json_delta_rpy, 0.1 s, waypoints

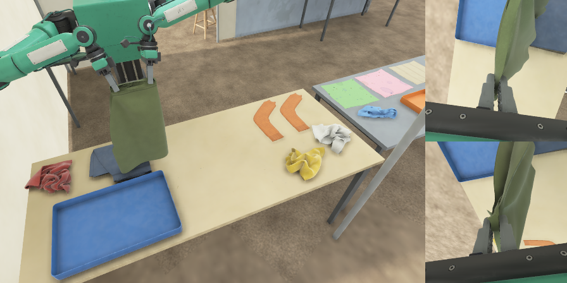R 501 -71 1290, 33 23 -91, -94 8 -32, 11. L 499 67 1290, 33 -19 -92, -94 -7 -32, 6. Base. Camera 1458 -4 1870, -66 23 -72, 35 94 -2

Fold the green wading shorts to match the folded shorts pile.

{"right": {"position": {"x": -4.2, "y": -53.0, "z": -1.5}, "rotation": {"roll": 0.0, "pitch": 0.4, "yaw": -0.3}, "grip": 0.06}, "left": {"position": {"x": -4.0, "y": -52.4, "z": -1.8}, "rotation": {"roll": 0.1, "pitch": 0.0, "yaw": 0.0}}}
